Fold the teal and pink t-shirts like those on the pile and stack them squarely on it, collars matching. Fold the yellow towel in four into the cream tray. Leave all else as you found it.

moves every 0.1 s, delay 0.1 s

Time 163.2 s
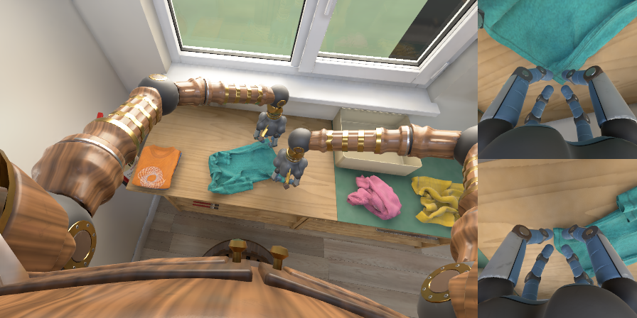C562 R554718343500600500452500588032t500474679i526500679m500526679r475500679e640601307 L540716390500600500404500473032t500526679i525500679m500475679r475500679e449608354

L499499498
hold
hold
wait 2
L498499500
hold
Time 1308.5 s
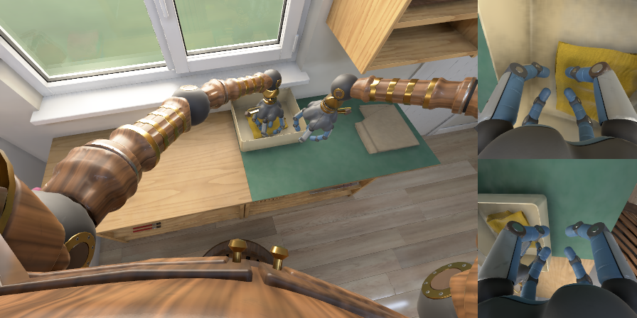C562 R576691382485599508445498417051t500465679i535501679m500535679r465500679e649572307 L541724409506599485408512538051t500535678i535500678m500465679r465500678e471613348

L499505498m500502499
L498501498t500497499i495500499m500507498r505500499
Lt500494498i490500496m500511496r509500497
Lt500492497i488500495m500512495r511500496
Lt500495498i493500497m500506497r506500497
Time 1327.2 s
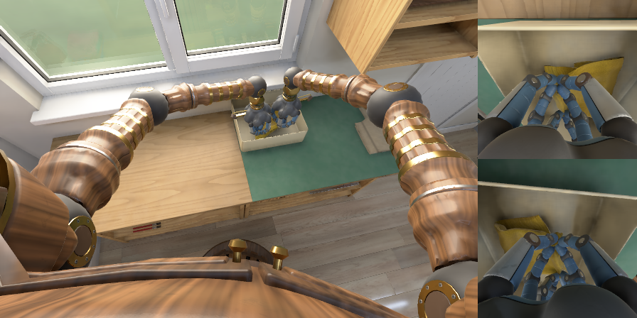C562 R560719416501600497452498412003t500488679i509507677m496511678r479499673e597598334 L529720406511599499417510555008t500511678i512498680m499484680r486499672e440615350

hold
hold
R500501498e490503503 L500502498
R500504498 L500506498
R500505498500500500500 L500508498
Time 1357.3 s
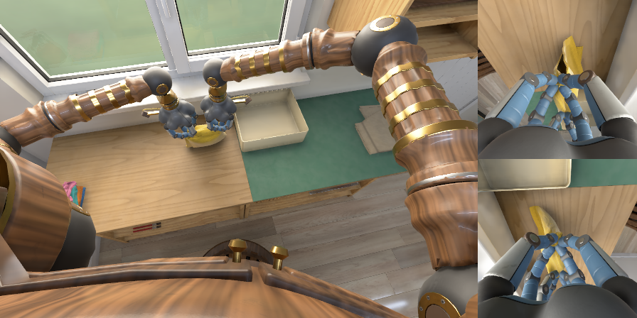C562 R485682383496600505442502419002t500488679i508507677m495510678r480499673e576566345 L452683376510599506425504566008t500514677i512499677m499487678r482501676e362603310

R506518479e499510500 L505518479499500500500
R505518479 L505518479
R505518480499500499500 L504518479499500500500
R505518480 L504518479
R504519479 L504519480499500500500
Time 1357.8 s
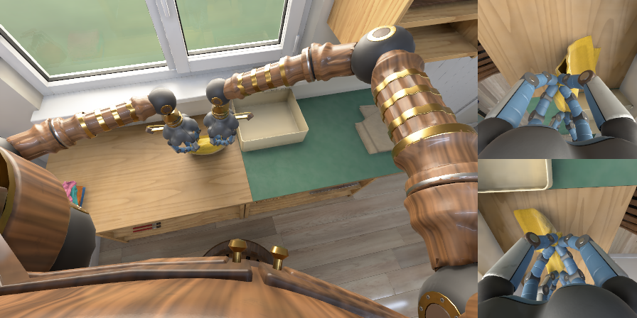C562 R487692372497600503442500419002t500488679i508507677m495510678r481499673e578571345 L454693365510599504425505566008t500514677i512499677m499487678r482501676e361609305

R505519480499500500500e499510499 L504519480
R506519481 L505519480499500500500
R504519480 L505519481
R505520480499501500500 L504519481499500500500
R505519481 L504520481
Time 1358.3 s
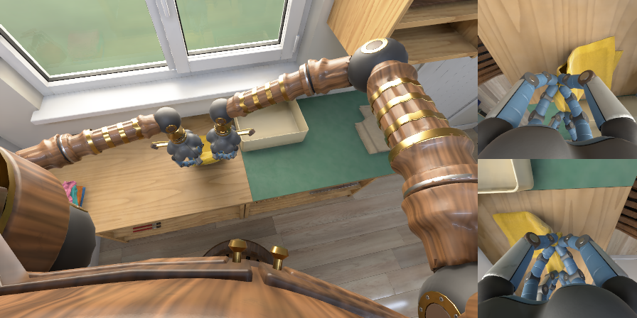C562 R489704361497600501441499419002t500488679i508507677m495510678r481499673e579578344 L456706354511599503425506565008t500514677i512499677m499487678r482501676e362617298

R504519481499500500500e498513498 L504520481499500500500
R504520482e497512498 L504520481
R504520482e496513498 L504519482
R505520481499500500500 L504519481499500500500
R505520481 L504518481
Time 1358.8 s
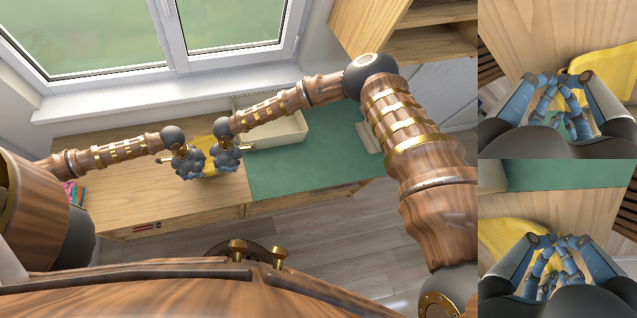C562 R491716351497600500442498419002t500489679i508507677m495510678r481499673e578585343 L458717344511599501425507565008t500514677i512499677m499487678r482501676e363622293

R505520482 L504517482
R505518483 L504516483
R504516484 L503514485
R503512487 L502511487
R502509490e496505499 L502508490
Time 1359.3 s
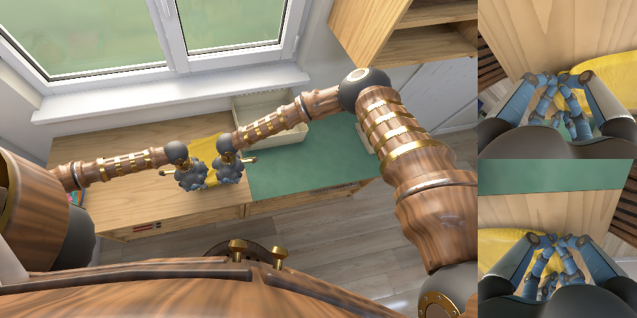C562 R493726343497600499442498419002t500489679i508507677m495510678r481499673e578592341 L460726336511599501425508565008t500514677i512499677m499487678r482501676e364626289

R502505494 L502504494
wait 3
Li468501476r530499479
Lt500486491i479501485m501523483r522499486
L501498499t500502498i500501496m501502495r504499497
Lt500513501i515501501m501486500r491499502
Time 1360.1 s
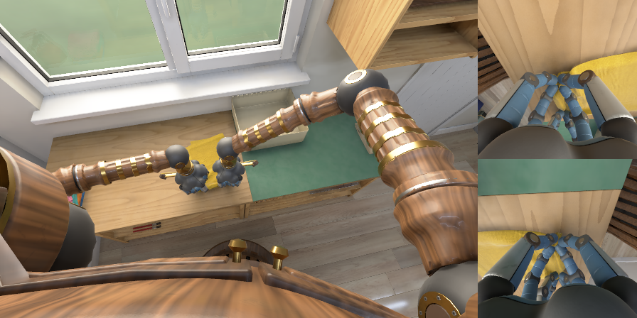C562 R493727342497600499442498419002t500489679i508507677m495510678r481499673e578593341 L460727335511599501425508565009t500515677i512499677m499487678r482501676e364627289

L500498499t500515502i517501503m501484501r488499503
L500497499i516500504m501484503r488499503
L501496499t500504501i506500502m501493502r495500501
L501496499m500499500
L501495499t500499500r501500500
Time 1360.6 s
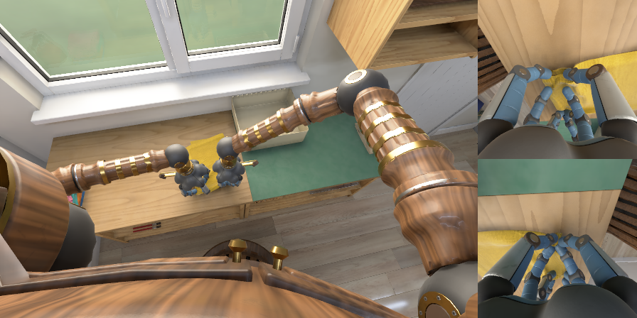C562 R493727342497600499442498419002t500488679i508507677m495510678r481499673e578593341 L460726335511599501425508565041t500530679i530500679m500470679r470500679e364626289

L500493498i499500500
L499491498m500501500
L498489499
L498485499
L498482498
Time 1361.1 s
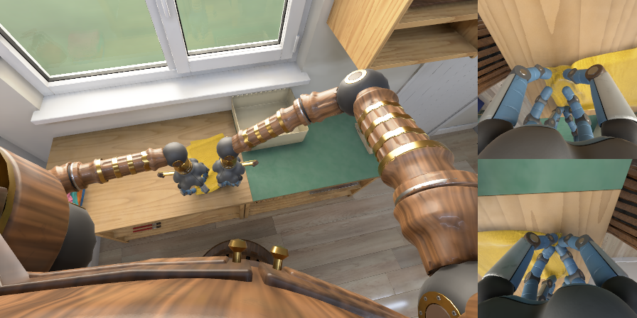C562 R493727342497600499442498419002t500488679i508507677m495510678r481499673e578593341 L459721335511599501425507565038t500529679i529500679m500471679r471500679e362624289

L497483498
L497484498
L498488499
L500492499e499499499
L501495499
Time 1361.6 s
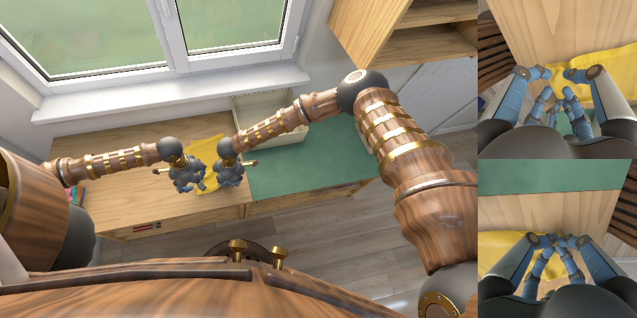C562 R493727342497600499442498419002t500488679i508507677m495510678r481499673e578593341 L458714334511599501425508565038t500529679i529500679m500471679r471500679e359620289

hold
hold
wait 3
L501500499
L502500499
hold
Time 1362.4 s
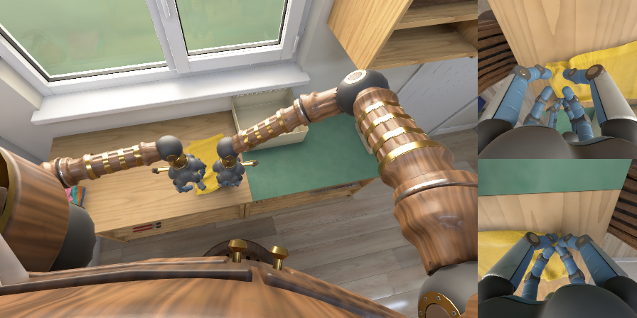C562 R493727342497600499442498419002t500488679i508507677m495510678r481499673e578593341 L458713334511599501425508565038t500529679i529500679m500471679r471500679e359621289

hold
hold
L501501496
L501502493
L502503491500499501500
L502505490
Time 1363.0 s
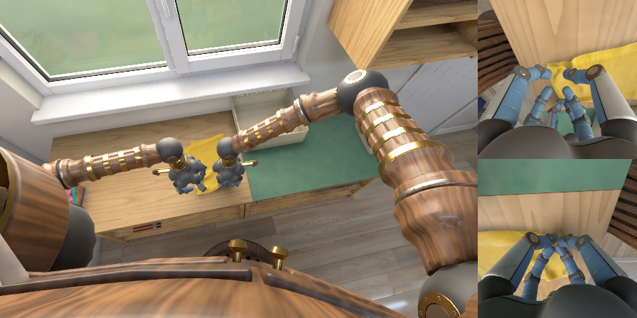C562 R493727342497600499442498419002t500488679i508507677m495510678r481499673e578593341 L458714333510599501425507565038t500529679i529500679m500471679r471500679e359621288

L502506489500499501500
L502507489500499501500
L502508490500499501500
L502509492501498502500
L502510495
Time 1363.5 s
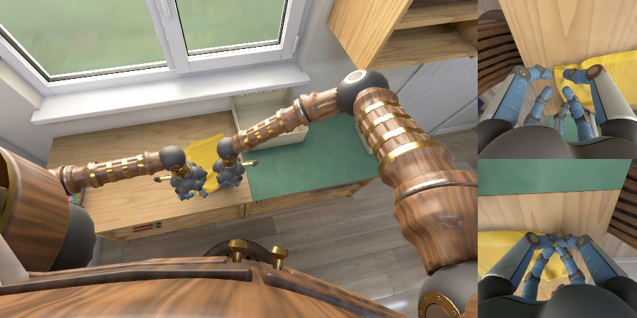C562 R493727342497600499442498419002t500488679i508507677m495510678r481499673e578593341 L459719327508600501423505563038t500529679i529500679m500471679r471500679e361624286

L501510497500499502500
L501512498499498502500
L501513499499498502500e507510500
L501510500500498502500
L501505501
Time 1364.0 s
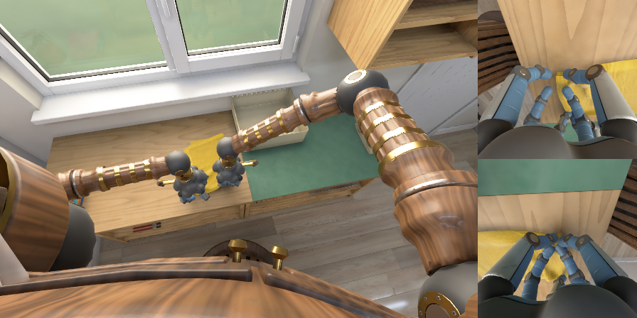C562 R493727342497600499442498419002t500488679i508507677m495510678r481499673e578593341 L459725327505600501420503560038t500529679i529500679m500471679r471500679e364628286

L500501505500499501500
L498500510
L498499513
L497499515
L497499514
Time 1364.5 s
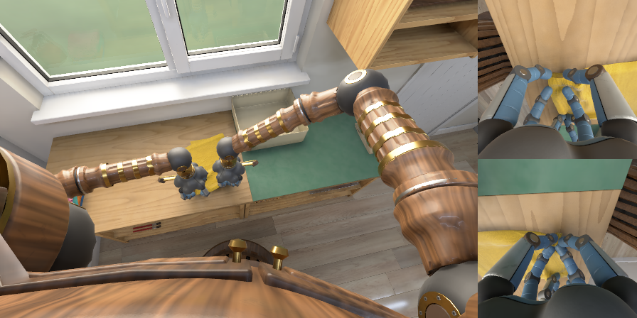C562 R493727342497600499442498419002t500488679i508507677m495510678r481499673e578593341 L458726332504600500420503560038t500529679i529500679m500471679r471500679e365628288

L498499511
L500497506501500498500
L501496500501500496500
L501493496501499495500
L502490494501499495500
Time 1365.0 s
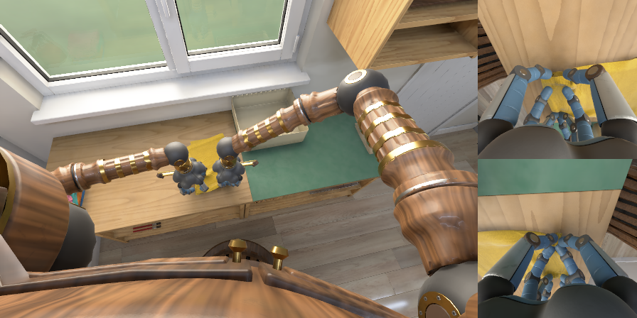C562 R493727342497600499442498419002t500488679i508507677m495510678r481499673e578593341 L457725336508600501420506560038t500529679i529500679m500471679r471500679e364627289

L502491494501499495500
L502493495501499496500
hold
hold
hold
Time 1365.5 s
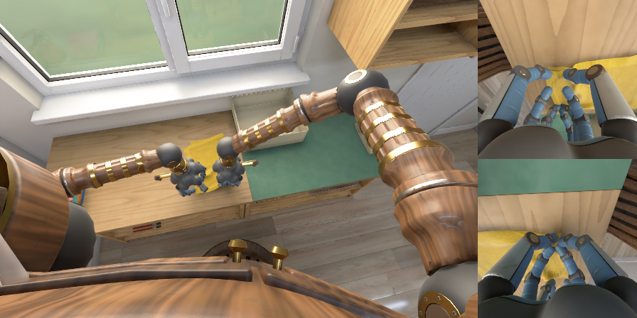C562 R493727342497600499442498419002t500488679i508507677m495510678r481499673e578593341 L458722335514599503419510558038t500529679i529500679m500471679r471500679e360625284

L501500498501500498500
L501501496501500496500
L501503495501499493500e495501481
L501505494502499491500
L501507495502499491500
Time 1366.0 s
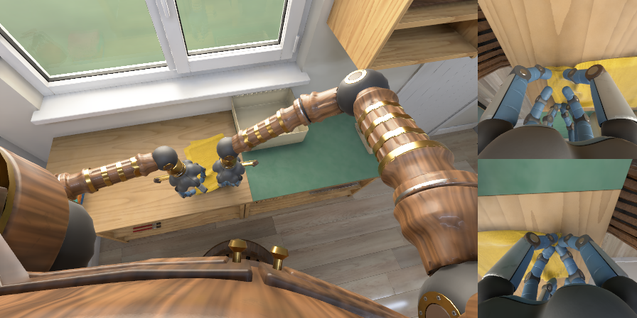C562 R493727342497600499442498419002t500488679i508507677m495510678r481499673e578593341 L459723333522597504420516558038t500529679i529500679m500471679r471500679e359625279

L501507497501499492500
L501507498501500494500
L500508499501500496500
L500507499
L501504498500500499500
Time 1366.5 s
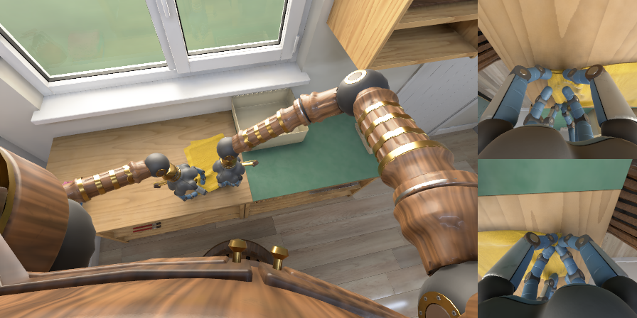C562 R493727342497600499442498419002t500488679i508507677m495510678r481499673e578593341 L459727333533594506422524558038t500528678i528500679m500471679r471500679e357625271

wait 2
L501502499t500502501i503501501
hold
Lt500500501i500501501m500502500r503500500
Lt500497501i497501501m500504500r505500500
L500503498t500497501m500505500r505500500
Lt500496501i497501501m500505500r506500500
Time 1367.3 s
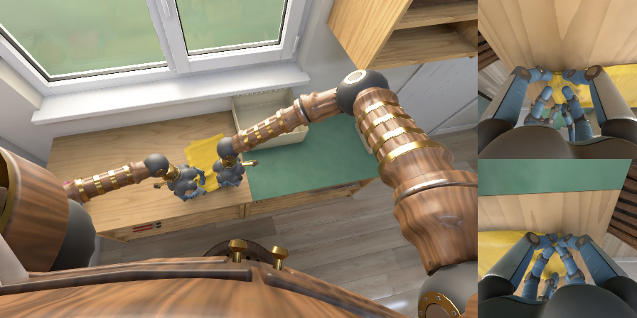C562 R493727342497600499442498419002t500488679i508507677m495510678r481499673e578593341 L459728333534594506422524558031t500524678i524499678m500474679r474500679e357625270

L500502498t500497501i497501501m500505500r506500500
L500502499t500497501i497501501m500505500r506500500
L500502499t500496501i496501501m500505500r506500500
L499503498t500496501i496501501m500505500r506500500
Lt500495500i496502500m500505500r507501499
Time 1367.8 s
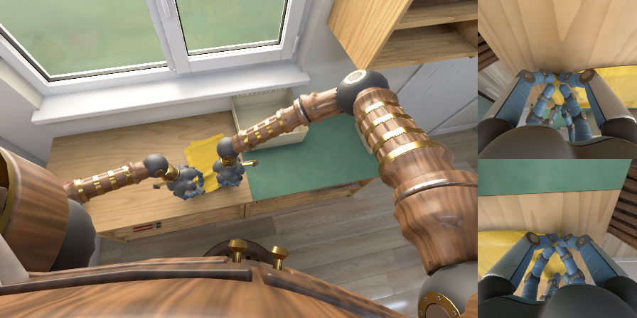C562 R493727342497600499442498419002t500488679i508507677m495510678r481499673e578593341 L458728333534594506422524558018t500518679i519498678m500480679r481499680e356625270

L500503498500500500500t500495500i495502500m500506500r508501499
L499503498t500495500i495502500m500506500r509501498
Lt500500499i495502500m500506499r504502498
L499504498t500501499i494503499m500507499
Li498503499m500507499
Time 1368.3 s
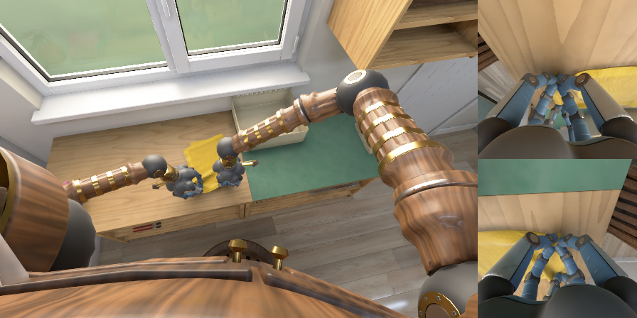C562 R493727342497600499442498419002t500488679i508507677m495510678r481499673e578593341 L457728333534594507422524558006t500513679i513497680m500488680r483497682e356624270

L499503499m500508500
Lm501509500
Lt500497499i493502497m501513496r511502495
Lt500487493i479501488m502523483r526502485
Lt500478486i467501477m502534470r537501474
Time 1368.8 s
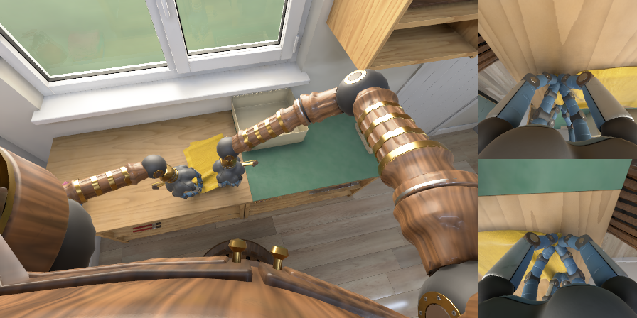C562 R493727342497600499442498419002t500488679i508507677m495510678r481499673e578593341 L457728332534594507422525558001t500513678i512499679m498493682r484499681e355624270

L499503499t500476483i464501472m502538466r541501469
Lt500480486m502537469r540501470
Lm502537469
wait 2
R501498499 L500500499500500502500
R501495500 L501497500500500503500
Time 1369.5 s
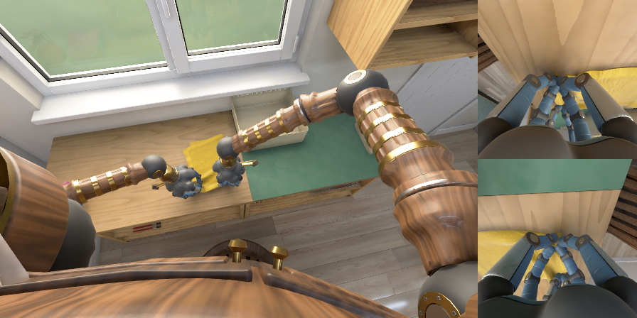C562 R493727342497600499442498419002t500488679i508507677m495510678r481499673e578593341 L457728332534594507422524558000t500507676i510499678m498494680r486500680e356624270

R500492500 L502493501500501504500
R500490500 L502489501499501505500e502501510
R501489501 L503487501499501505500
R501489501 L504487501499501505500
R500489500 L503487501500501505500
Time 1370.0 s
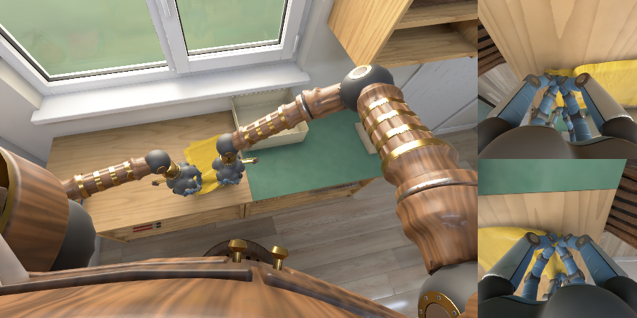C562 R493722343497600500441498419002t500488679i508507677m495510678r481499673e579590342 L458724333527596505421519559000t500508676i510499678m498494680r488502679e356624273

R500490500 L503487501500501505500
R500492500 L503490500499501504500
R501494500 L503493500
R501496500 L501497500500500501500
hold
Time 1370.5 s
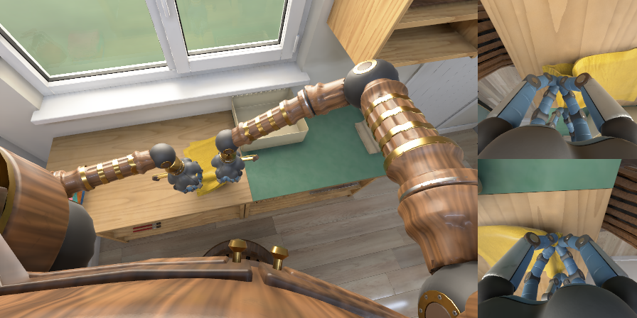C562 R493718343497600499441498419002t500488679i508507677m495510678r481499673e580587342 L458719334521598504421514560000t500508676i510499678m498494680r488502679e357623279

hold
hold
R501500499 L501498498500500501500t500485489i470501477m502531476r533498476
R501501499 L500497498500500502500t500502496i491501490m502509488r511498489
R501501499500500501500 L500496498499499503500t500521503i516501499m502481498r484498499
R501501499500500502500 L500496498499499504500t500525504i523501501m502472500r477498501
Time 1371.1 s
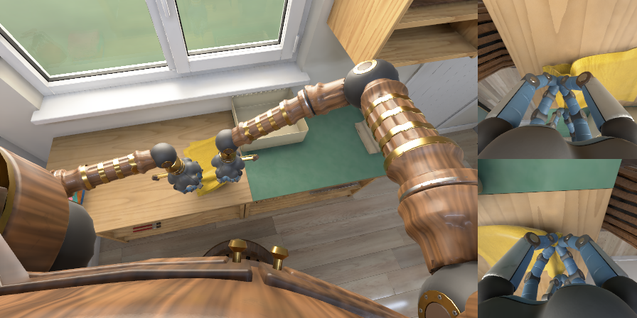C562 R493719343496600499442497419002t500489679i508507677m495510678r481499673e580587342 L458718334518598503420513559004t500514674i513500675m499491676r486502676e358623281

R501501499500500502500 L500496498499499505500t500522505i523500504m501475503r478498503
R501501499500500502500 L500496498499499506500t500510501m501484502
R501501499500500502500 L500496498499499506500
R501502499500500502500 L500497498499499506500m500497500r499500500
R501502498499500502500 L501498497499499506500
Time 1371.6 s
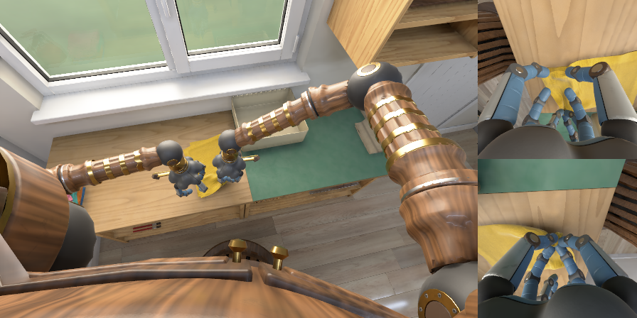C562 R493720343493600499442495419002t500489679i508507677m495510678r481499673e583589341 L457716333508600502418506557051t500535679i535500679m500465679r464500679e360623287

R501502498499500502500 L501499497499499505500
R501501499500500502500 L501499498499499505500
R501502499500500503500 L501499498499500506500e510506512
R501502499 L501499498499500506500
R501502499500500502500 L501499498499499506500
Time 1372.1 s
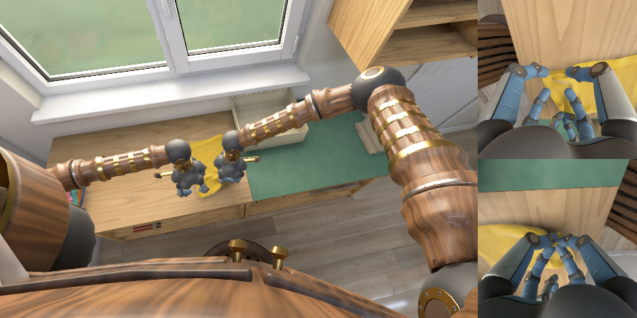C562 R493721343489599498442492419002t500489679i508507677m495510678r481499673e586590340 L457716332498600500417498556052t500536679i536500679m500464679r464500679e364626292

R501501499500500503500 L501500498499499505500
R501501499e503501499 L502500497499500505500
R501501499500501502500 L501499498499500504500
R501501499 L501499498500500503500
hold
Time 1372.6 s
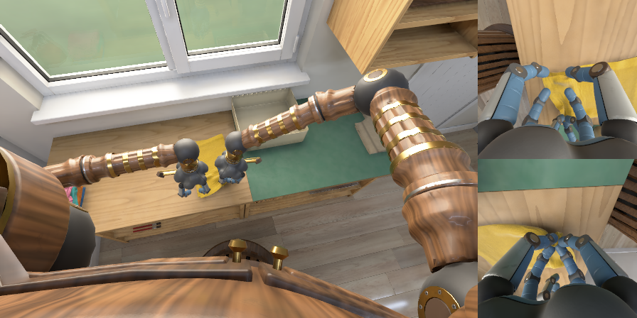C562 R493722343485599498442489419002t500489679i508507677m495510678r481499673e588592340 L456716332490599498417492556052t500536679i536500679m500464679r464500679e368627297

hold
hold
L500502499t500505500i505500500m500495500r495500500
L499504498
L499507497
L498509497
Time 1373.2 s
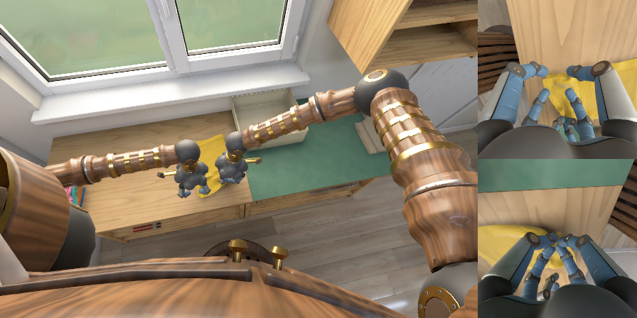C562 R493722343485599498442489419002t500489679i508507677m495510678r481499673e588592340 L456717331489599498417492556060t500540679i540500679m500460679r460500679e368627297

L498510497
L499510498
L500511499
L500511500
L501510502
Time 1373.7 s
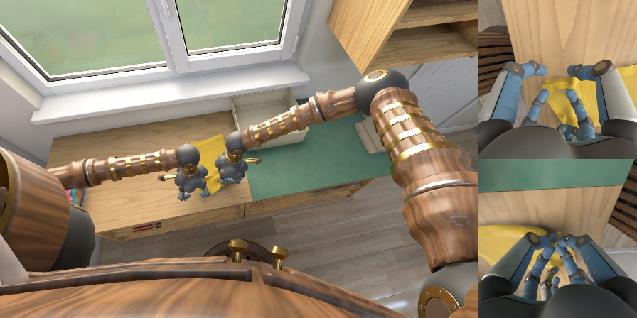C562 R493722343485599498442489419002t500489679i508507677m495510678r481499673e588592340 L455723331489599498417492556062t500540679i540500679m500459679r459500679e368628296

L501509503
L500507502
L500504502
hold
Lr497501501
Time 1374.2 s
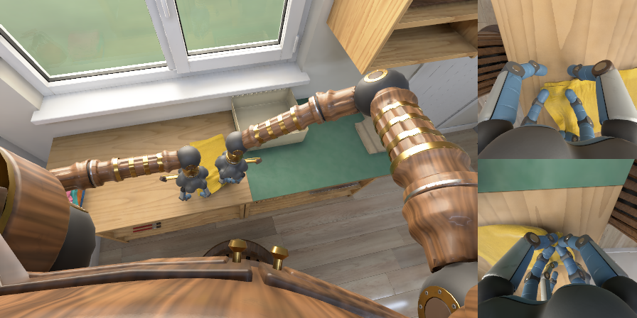C562 R493722343485599498442489419002t500489679i508507677m495510678r481499673e588592340 L455727332490599498418492556061t500540679i540500679m500460678r462499678e369629296

hold
Lm499499501r496501501
Lt500503500i503500500m499496501r493502502
L499502500t500509500i509500500m499489501r485502502
L498502501502500501500t500513500i514500499m499482500r478502501
L498502501503500501500t500516500i517500499m499474500r470502500
L498502500503499501500t500516500i517500500m500468500r466502499
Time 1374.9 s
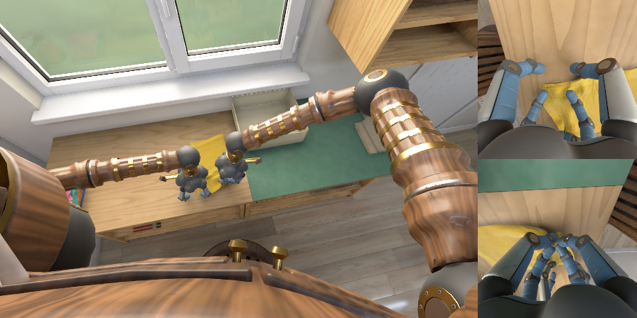C562 R493722343485599498442489419002t500489679i508507677m495510678r481499673e588592340 L454728333489599500418491556080t500552679i551500679m500452677r450500678e369629296

L498502500t500511500m500470500r471502499
L498502500m501473500r480501499
L498502500m501478501e502503500
L498502500r496501500e502503500
L498502499m502486502r501502501
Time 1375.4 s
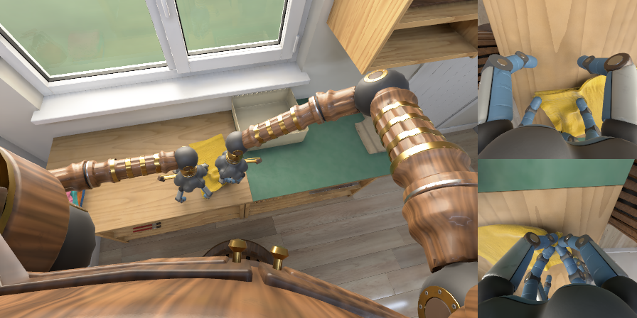C562 R493722343485599498442489419002t500489679i508507677m495510678r481499673e588592340 L453727334490599502417491555116t500565679i565500679m499430676r420500677e368629294

L498502500m502488502r504502502
L498502500m503490502r506502502
L498502500m503493503r506502502
L498503500m503495503r506502501
L497503500m503497502r506503500
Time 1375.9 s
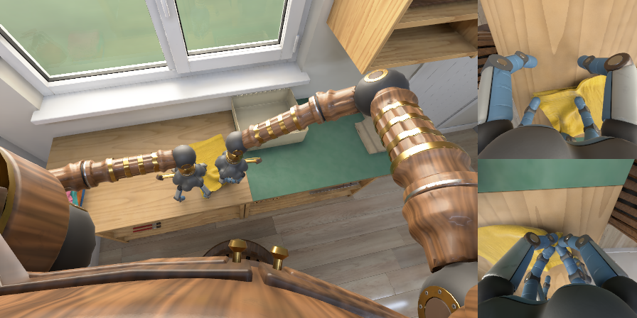C562 R493722343485599498442489419002t500489679i508507677m495510678r481499673e588591340 L452727335491600501417491555120t500565679i565500679m499425678r427499679e367628294

L496503500m503499502r505503500
L496503500m503502501r504502500
L496503500m503505501r503502500
L496503500m503508501
Lm503510501
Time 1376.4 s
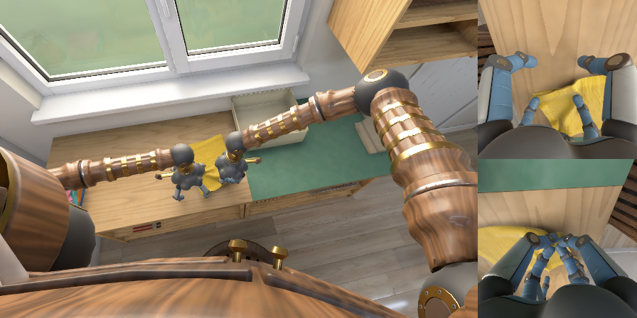C562 R493722343485599498442489419002t500489679i508507677m495510678r481499673e587592340 L451727336491600501417492555122t500565679i565500679m500423680r434500679e366627294

L497503500m502510500r501501500
Lm501510500
Lm500510500
Lm500508500r500501500
Lm499507500r499500500
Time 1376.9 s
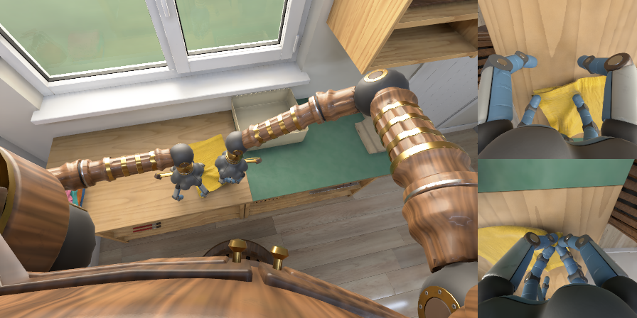C562 R493722343485599498442489419002t500489679i508507677m495510678r481499673e588592340 L450727336491600501417492555112t500565679i565500679m502433679r435501679e366627294

hold
Lm499504500
Lm498503500r500499500
L500502499502500503500m498502500
L500500498505500503500m498501500
L500499498507500503500
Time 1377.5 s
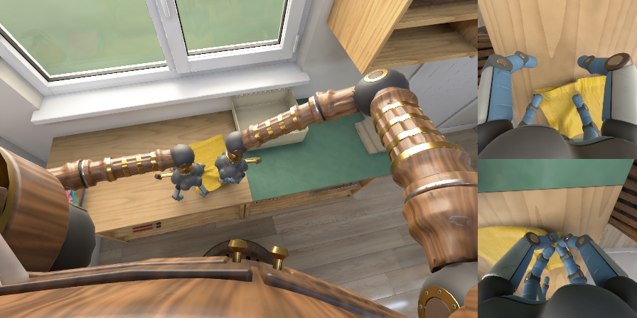C562 R493722343485599498442489419002t500489679i508507677m495510678r481499673e588591340 L450727336489599504417489555108t500565679i565500679m501438678r435500679e366627294

L500499498507500503500m498499501
L500500498505500503500
L500501498503500502500m498498501
Lm498497501
hold
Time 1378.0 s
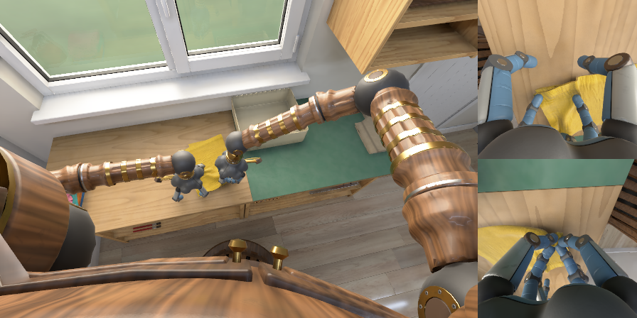C562 R493722343485599498442489419002t500489679i508507677m495510678r481499673e588591340 L450726336488599511418484555108t500565679i565500679m500438678r435500679e365627293

Lm498496501
L501501499t500494500i494500500m499505501r506500500
L502501498502500501500t500489500i489500500m500511501r511500500
L503502498t500488500i488500500m500512501r512500500
L503502498502500502500t500488500i488500500m500512500r512500500
L503501497502500502500t500497499i496500499m500503499r504500499
L503501497t500489497i484500496m500515496r516500496
